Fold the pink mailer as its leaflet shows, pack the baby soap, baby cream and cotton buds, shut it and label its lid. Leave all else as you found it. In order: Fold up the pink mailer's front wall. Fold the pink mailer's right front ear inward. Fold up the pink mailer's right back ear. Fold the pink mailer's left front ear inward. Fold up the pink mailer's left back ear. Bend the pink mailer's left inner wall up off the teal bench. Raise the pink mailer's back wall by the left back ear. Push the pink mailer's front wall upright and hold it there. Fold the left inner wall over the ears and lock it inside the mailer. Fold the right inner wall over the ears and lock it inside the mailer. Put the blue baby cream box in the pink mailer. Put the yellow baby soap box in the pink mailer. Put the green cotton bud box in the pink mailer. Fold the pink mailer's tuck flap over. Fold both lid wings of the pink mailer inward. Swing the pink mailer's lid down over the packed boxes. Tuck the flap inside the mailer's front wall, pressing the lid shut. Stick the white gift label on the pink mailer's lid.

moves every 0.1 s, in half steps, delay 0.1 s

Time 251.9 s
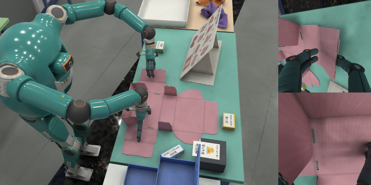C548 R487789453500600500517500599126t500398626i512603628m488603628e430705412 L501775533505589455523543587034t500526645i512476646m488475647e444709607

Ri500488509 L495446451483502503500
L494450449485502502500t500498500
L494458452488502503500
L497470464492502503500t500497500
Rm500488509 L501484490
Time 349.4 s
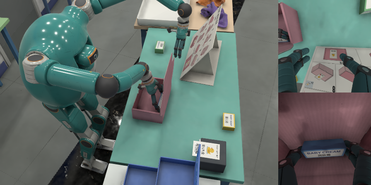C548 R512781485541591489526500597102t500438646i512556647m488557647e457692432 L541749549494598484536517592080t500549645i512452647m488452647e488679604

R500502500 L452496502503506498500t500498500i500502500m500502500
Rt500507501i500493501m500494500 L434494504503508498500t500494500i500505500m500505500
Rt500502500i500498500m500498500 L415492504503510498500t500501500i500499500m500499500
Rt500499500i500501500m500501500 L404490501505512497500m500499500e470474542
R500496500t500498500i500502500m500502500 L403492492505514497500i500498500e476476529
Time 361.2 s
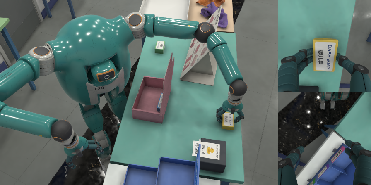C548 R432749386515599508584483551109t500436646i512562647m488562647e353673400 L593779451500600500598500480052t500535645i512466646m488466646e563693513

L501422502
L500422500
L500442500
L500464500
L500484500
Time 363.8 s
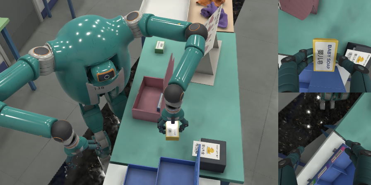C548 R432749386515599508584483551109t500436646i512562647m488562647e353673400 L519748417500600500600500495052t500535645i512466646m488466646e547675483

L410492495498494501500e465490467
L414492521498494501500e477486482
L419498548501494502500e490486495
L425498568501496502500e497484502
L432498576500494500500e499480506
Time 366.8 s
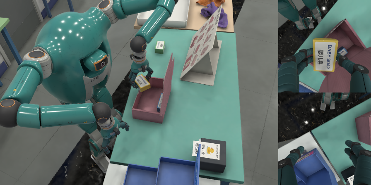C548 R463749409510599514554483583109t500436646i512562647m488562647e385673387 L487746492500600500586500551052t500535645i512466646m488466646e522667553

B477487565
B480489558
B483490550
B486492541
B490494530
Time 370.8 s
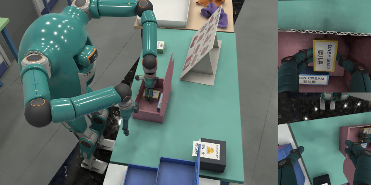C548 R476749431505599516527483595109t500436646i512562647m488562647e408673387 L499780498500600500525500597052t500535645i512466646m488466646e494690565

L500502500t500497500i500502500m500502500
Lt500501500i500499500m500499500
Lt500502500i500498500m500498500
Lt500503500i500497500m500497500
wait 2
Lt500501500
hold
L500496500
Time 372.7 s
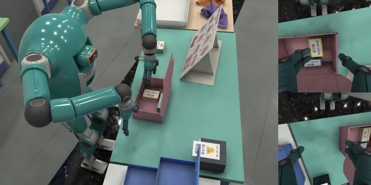C548 R476749431505599516527483595109t500436646i512562647m488562647e408673387 L500757510500600500542500591074t500546645i512455647m488455647e493676578

L519502610501546502500e479494598
L521504612503548501500e472492595
L519504610502548499500e464496593
L519502610500548500500e457498590
L519502610501548502500e455496582
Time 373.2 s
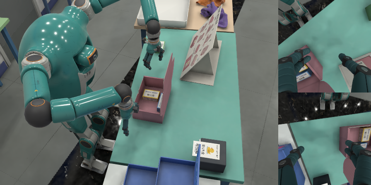C548 R476748431505599516526483595109t500436646i512562647m488562647e408673387 L505758540501600500577500564074t500546645i512455647m488455647e486675605

L518508612503548501500e453500576
L519504610502548499500e448498572
L521502612500548500500e444494565
L521502612501548502500
L519502610503548501500
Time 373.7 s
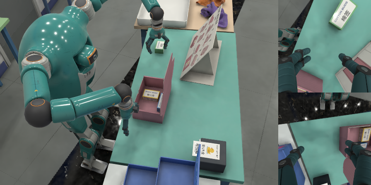C548 R476749431505599516526483595109t500436646i512562647m488562647e408673387 L511759571500600499597500524074t500546645i512455646m488455647e472674626

L518506609502548499500
L518504597500544500500
L514502583500538500500
L509502560500526500500
L506500536500516500500
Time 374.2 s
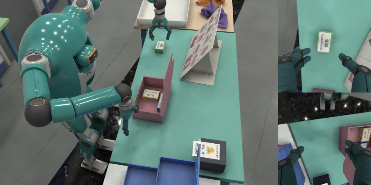C548 R476749431505599516527483595109t500436646i512562647m488562647e408673387 L515760598500600499599500485074t500546645i512455646m488455647e460674637

L503500517502508499500
hold
hold
L500512500500502500500
L499528503
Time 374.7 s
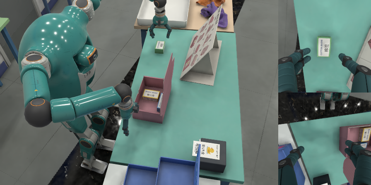C548 R476749431505599516527483595109t500436646i512562647m488562647e408673387 L516760601501600500598499479074t500546645i512455646m488455647e458674639

L499544506500502500500
L496554505
L498558504500502500500
L498558504500502500500t500496500i500504500m500504500e518516491
L498546501t500488500i500512500m500512500e517510489
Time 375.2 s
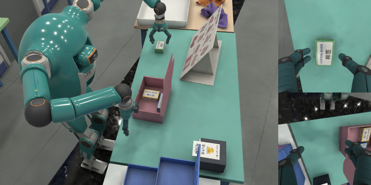C548 R476749431505599516526483595109t500436646i512562647m488562647e408673387 L515773602500600500597500477074t500546645i512455647m488455647e461678638

L500530500t500488500i500512500m500512500
L500516500t500488500i500512500m500512500
L497514499t500498500i500502500m500502500
Lt500495499i500503499m500503499
L500502500t500491498i500506499m500505499
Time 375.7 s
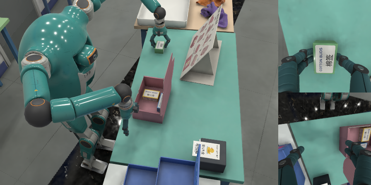C548 R476749431505599516527483595109t500436646i512562647m488562647e408673387 L515780602500600500597500477053t500536646i512466647m488466647e464680636

Lt500490498m500506499
Lt500489498i500508499m500508499
hold
Li500508499
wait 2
L500488500
L500472500
L502448499
L500428500
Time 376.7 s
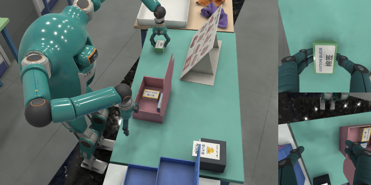C548 R476749431505599516527483595109t500436646i512562647m488562647e408673387 L515777602500600500597500477051t500534645i512466646m488467647e463679636

L500420500
L501424502
L500444500
L500464500
L500484500
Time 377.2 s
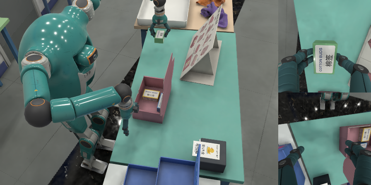C548 R476749431505599516527483595109t500436646i512562647m488562647e408673387 L515758602501600500597499477051t500534645i512466646m488467647e457673639

hold
L500500500
hold
L501498497
L499496487500496500500
L495494473500490500500
L492488449500482500500
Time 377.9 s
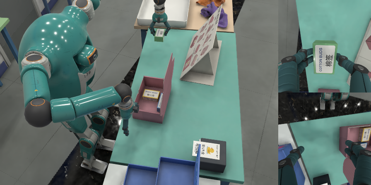C548 R476749431505599516527483595109t500436646i512562647m488562647e408673387 L515756601500600500598500478051t500534645i512466646m488467647e457673639

L489482426500474500500
L485476408500466500500e538490469
L482474396500462500500
L482472391500460500500
L481476390500460500500
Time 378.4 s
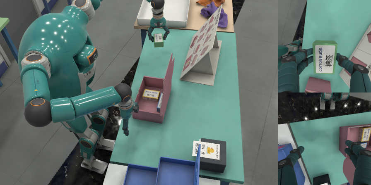C548 R476749431505599516527483595109t500436646i512562647m488562647e408672387 L512750580500600500600500505051t500534645i512466646m488467647e464671633

L482472388500460500500
L482474391498460501500e551488435
L482478391497460499500e549484427
L482486391500460500500
L482496391500460500500
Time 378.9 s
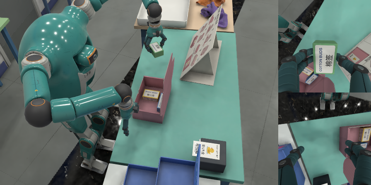C548 R476749431505599516527483595109t500436646i512562647m488562647e409673387 L506744550500600500591500541051t500534645i512466646m488467647e478669616

L481508390498460501500
L481518390497460499500e537502404
L482524391499460498500e531504398
L482526391499460498500e525510397
L482530391498460501500e520516396
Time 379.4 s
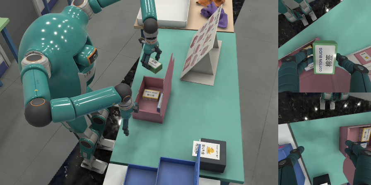C548 R476749431505599516526483595109t500436646i512562647m488562647e408672387 L501746519500600500569500572051t500534645i512466646m488467647e490669590

L482528391498460501500
L481526394499460498500
L482528400499462498500
L485534412497468499500
L488540435497476499500e489524434
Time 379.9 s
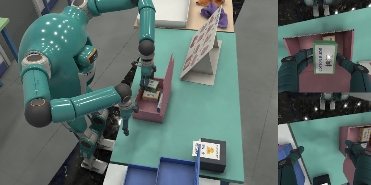C548 R476749431505599516527483595109t500436646i512562647m488562647e408673387 L496754490500600501538499592051t500534645i512466646m488467647e492675560

L492546458500484500500
L496550479500492500500
L499558494
L500554500
L500550500
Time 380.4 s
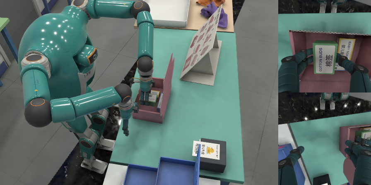C548 R476749431505599516527483595109t500436646i512562647m488562647e408673387 L494768479500600501525499597051t500534645i512466646m488467647e490684548

L500544500
L500534500
L500520500e500506496
L500510500
L500504500
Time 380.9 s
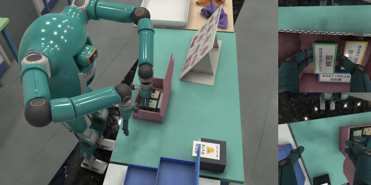C548 R476749431505599516527483595109t500436646i512562647m488562647e408673387 L494778479500600500525500597051t500534645i512466646m488467647e490690547

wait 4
L500500500
hold
Rt500505500i500496500m500497500 L500502500t500492499i500506499m500506499
R501500506t500512500i500488500m500489500 Lt500497500i500502500m500502500
R504502514t500512500i500488500m500489500 Lt500501500i500499500m500499500
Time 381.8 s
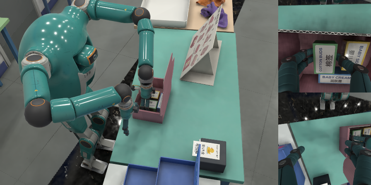C548 R476749431505599516527483595104t500439646i512560647m488560647e408673387 L494779479500600500525500597051t500535645i512466646m488467647e490690547

R506504525499500498500i500488500m500489500 L500496500t500502500i500498500m500498500
R508504535500500496500t500505500i500488500m500489500 L500486500t500503500i500497500m500497500
R509504544500500496500t500504500i500488500m500489500 L500468500
R510506550500500496500t500506500i500488500m500489500 L498452501
R511506552500500496500t500508500i500488500m500488500 L498432504498498501500
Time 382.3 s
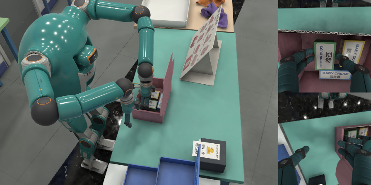C548 R478750440507598516526483595073t500451646i512540647m488542647e413673389 L494774479500600500525500597057t500538646i512463646m488464647e490688547

R511506552498500497500t500509500i500488500m500488500 L497416511497498502500t500503500i500497500m500497500e503446531
R512506554498500497500t500509500i500488500m500488500 L501408528488494507500e508442561
R512508554500500496500t500511500i500488500m500488500 L504410547480488513500t500502500
R512508554500498496500t500512500i500488500m500487500e535498523 L510418569469484519500
R511506552500498496500t500512500i500495500m500489500 L514426586463480523500m500499500
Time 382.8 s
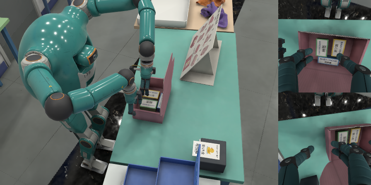C548 R481752455511598515525483595041t500465646i512523647m488525647e423674394 L494751487494599488519513597063t500541646i512461646m488461647e492675562

R511506552500500496500t500512500i500495500m500494500 L515432596458476526500
R511506552500500496500t500512500i500497500m500496500 L517434598456476528500e462510673
R511506552500500496500t500503499i500495499m500496499 L517436598456476528500e444512660
R513506551500500496500t500503500i500498500m500499500 L521438593456476528500e434518640
R511508552498500497500t500503499i500498499m500498499 L533450579456476528500e439524606
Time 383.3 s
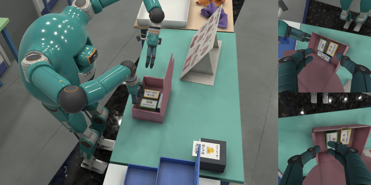C548 R485754469515598514524483596018t500480645i512515646m488515647e433674402 L498732512479582447489552585063t500541646i512461646m488461647e485676608

R513506551497500495500t500507499i500497499m500496499 L550460558455476526500
R513508551500500496500t500501500i500499500m500500499 L573476530455476526500
R511508552500500496500t500503499i500498499m500498499 L590490508456476528500e505572504
R511508552500500496500t500499501i500502501m500503501 L592498492459480525500e518592484
R513506551500500496500 L582504489465482519500e518594477
